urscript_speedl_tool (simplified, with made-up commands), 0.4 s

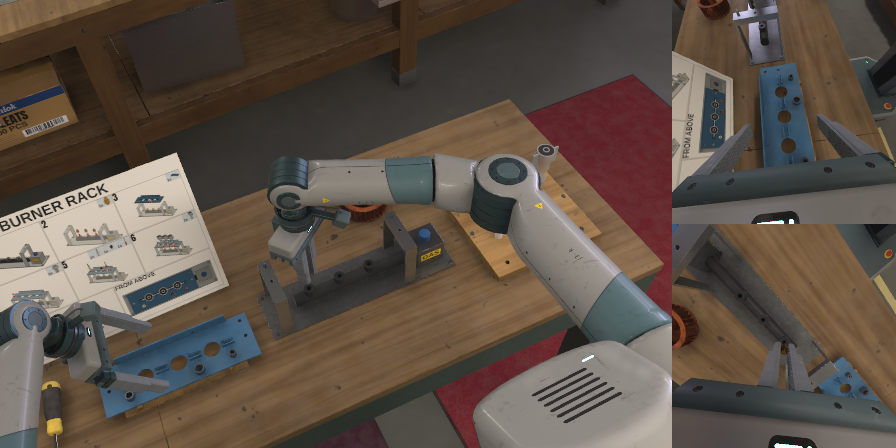R -122 1061 720, 1 100 0, -45 0 -89, 13. L -405 1081 563, 52 83 22, 40 0 -92, 120. Base. Camera 1162, -5 78 62, 100 6 0

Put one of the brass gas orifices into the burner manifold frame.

right: speedl(in_tool([-0.003, -0.001, 0.070, -0.01, -0.01, -0.14]), a=5)
right: rq_move(255)
left: speedl(in_tool([0.000, 0.000, 0.000, 0.00, 0.00, 0.00]), a=5)
left: rq_move(16)
set_base([0.000, 0.000, 0.000])
